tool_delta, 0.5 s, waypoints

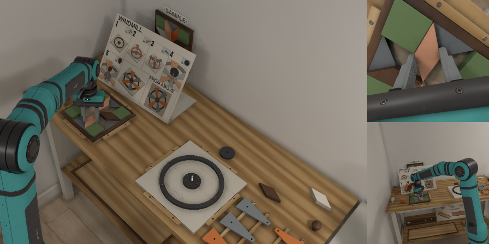R -288 1148 1124, 1 99 -14, -100 0 -2, 37. Camera 1176, 5 71 70, 100 -7 0

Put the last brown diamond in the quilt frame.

R502499490500500500515
